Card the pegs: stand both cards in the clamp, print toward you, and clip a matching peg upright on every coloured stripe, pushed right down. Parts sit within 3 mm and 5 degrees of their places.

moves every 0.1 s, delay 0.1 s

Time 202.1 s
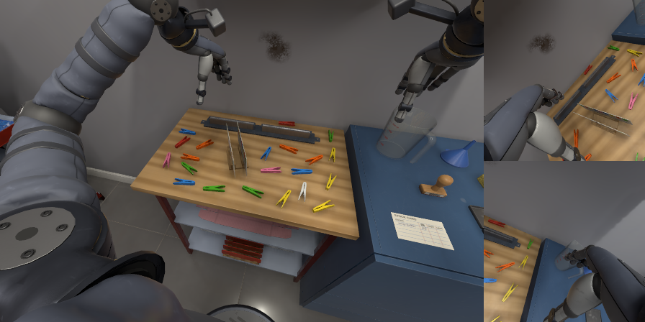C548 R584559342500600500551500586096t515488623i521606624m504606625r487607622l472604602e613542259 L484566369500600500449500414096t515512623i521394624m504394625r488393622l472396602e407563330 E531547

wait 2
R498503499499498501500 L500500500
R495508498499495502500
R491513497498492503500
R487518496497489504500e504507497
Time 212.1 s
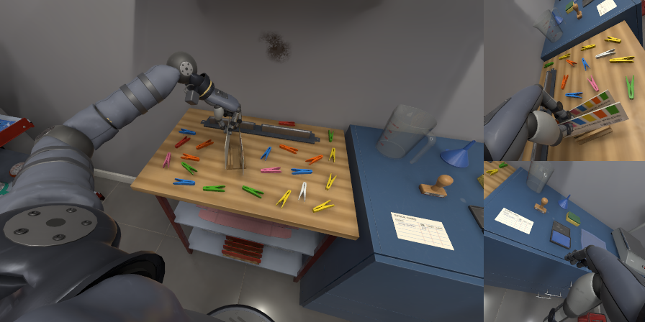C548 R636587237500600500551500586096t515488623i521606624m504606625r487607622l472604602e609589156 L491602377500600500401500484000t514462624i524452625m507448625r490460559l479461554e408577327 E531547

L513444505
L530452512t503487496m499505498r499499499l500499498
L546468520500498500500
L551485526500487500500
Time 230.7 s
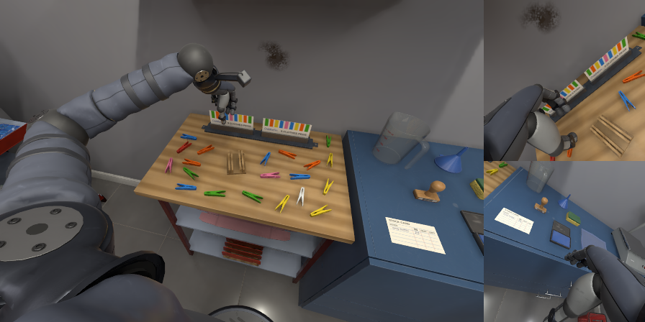C548 R636596237500600500551500586096t515488623i521606624m504606625r487607622l472604602e604594154 L489595382500600500467500406036t515479624i524428625m506427625r490460566l479461560e408569329 E531547

Re488490496 Le497485497
Re489489497 Le498485497
Re489489497 Le498485497
Re489488497 Le498485498
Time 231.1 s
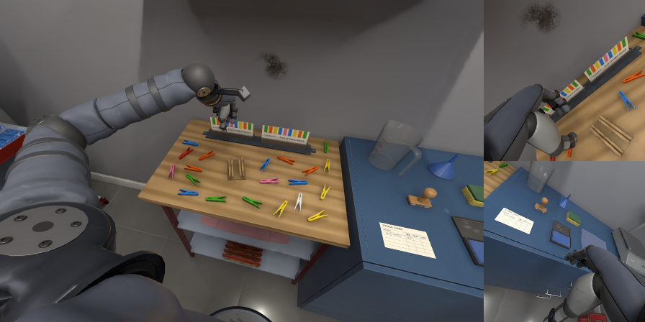C548 R636605237500600500551500586096t515488623i521606624m504606625r487607622l472604602e599598153 L489604382500600500467500406036t515479624i524428625m506427625r490460566l479461560e407571328 E531547

Re489488497 Le499485498
Re489488497 Le499486498
Re491489498 Le499488498
R500499500e493491499 L500499500e500490499
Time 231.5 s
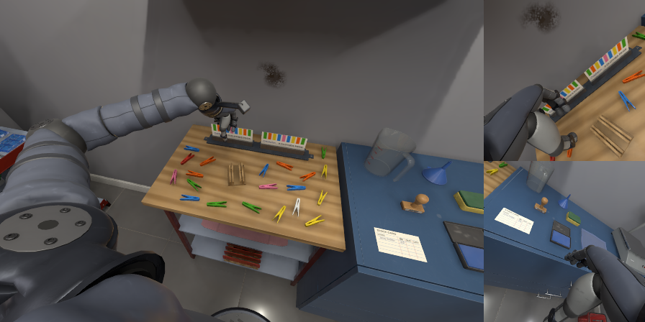C548 R636613237500600500551500586096t515488623i521606624m504606625r487607622l472604602e594601151 L489613382500600500467500406036t515479624i524428625m506427625r490460566l479461560e406573327 E531547

Re495493499 L500499500e500493499
Le501495500
hold
hold
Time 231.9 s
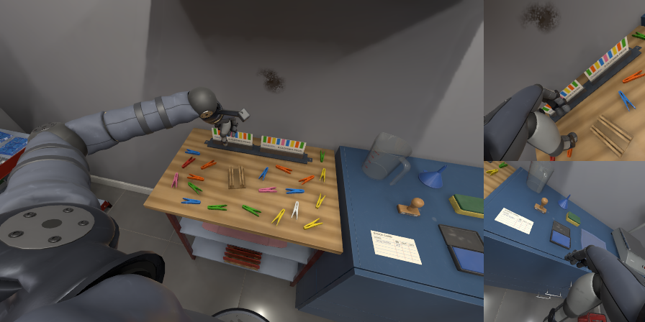C548 R636618237500600500551500586096t515488623i521606624m504606625r487607622l472604602e592603151 L489618382500600500467500406036t515479624i524428625m506427625r490460566l479461560e406575327 E531547

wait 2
B500500501
B500500505
B500500512
B500500520
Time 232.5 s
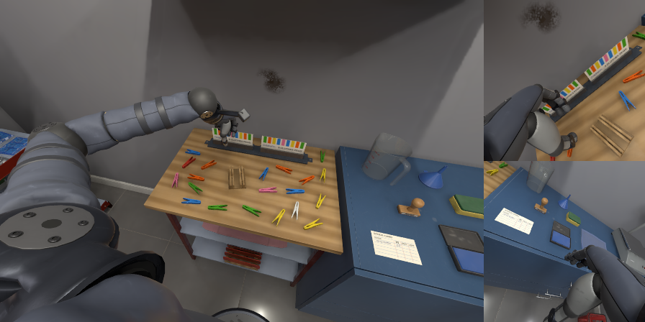C548 R636618237500600500551500586096t515488623i521606624m504606625r487607622l472604602e592603151 L489618382500600500467500406036t515479624i524428625m506427625r490460566l479461560e406574327 E531547

L499500500 B500500527
R499499501 B500500533
L499500500 B500500539
L499500500 B500500545
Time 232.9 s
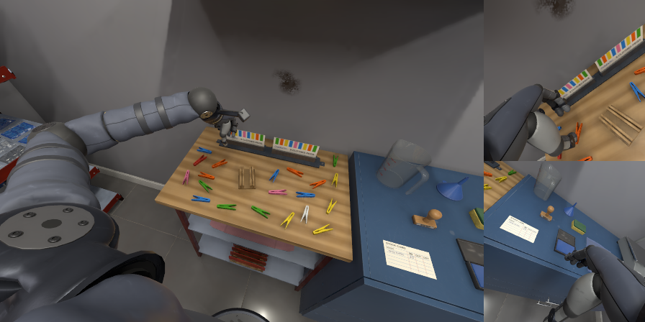C548 R636618237500600500551500586096t515488623i521606624m504606625r487607622l472604602e592603151 L489617382500600500467500406036t515479624i524428625m506427625r490460566l479461560e406574327 E531547

B500500551
B500500556
R499500501 L499500500 B500500560
B500500565
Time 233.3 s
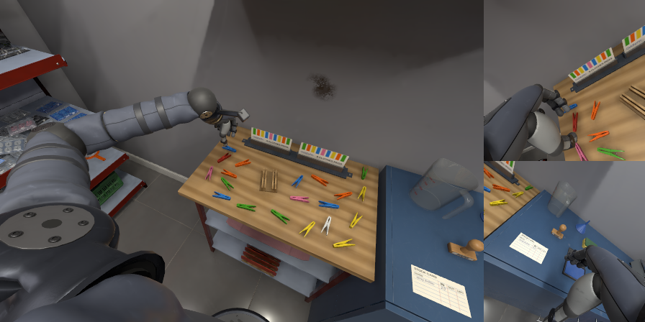C548 R636618237500600500551500586096t515488623i521606624m504606625r487607622l472604602e592603151 L489618382500600500467500406036t515479624i524428625m506427625r490460566l479461560e406574326 E531547

R500500500500499500500 L499499500 B500500569
B500500573
R500499500 B500500576
B500500578
